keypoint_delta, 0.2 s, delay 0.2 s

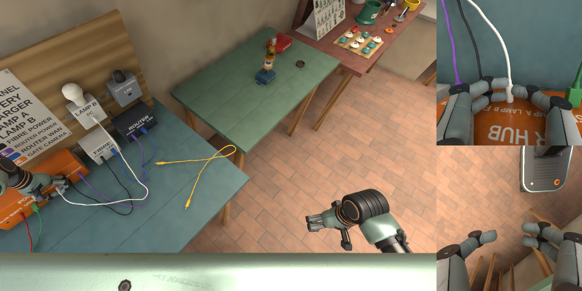R 341 738 144, 0 100 0, -100 0 0, 36, tips 0 -27 130, 12 26 131, -12 26 131. L -594 783 277, 14 99 10, -74 17 -65, 3, tips 0 11 128, 12 -8 130, -12 -10 130. Base. Head 0 58. Camera 817, 0 85 52, 100 0 0

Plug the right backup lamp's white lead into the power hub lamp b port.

R498500502505500499496500499t500499501i500501500m500500501 L503500497501499504494500498t500483487i500516491m500517490 B500500500 E499499
